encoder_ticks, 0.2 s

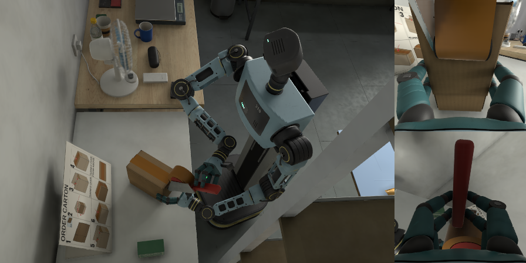R joints 67 4 -109 111 148 77 -42, 407 186 306, 80 60 1, 36 -49 79, 15, tips 20 -15 131, 19 16 131, -19 12 129, -19 -19 131. L joints -1 7 -8 73 113 -52 -25, 499 61 88, 57 -82 0, -82 -57 0, 105, tips 19 60 131, 19 -61 131, -19 -61 131, -19 61 131. Torso joints 757. Base. Camera 718 558 1489, -28 -44 -85, -91 39 10
2815,2097,806,3307,3735,2919,1568,15,20,-15,131,19,16,131,-19,12,129,-19,-19,131,2038,2131,1954,2880,3334,1458,1768,105,19,60,131,19,-61,131,-19,-61,131,-19,61,131,757,0,0,2048

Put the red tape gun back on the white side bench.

2825,2137,830,3342,3748,2901,1611,0,19,17,111,18,-28,98,-20,-27,96,-20,29,95,2037,2133,1956,2879,3336,1454,1768,90,19,47,134,19,-41,135,-19,-43,135,-19,43,135,758,0,0,2048
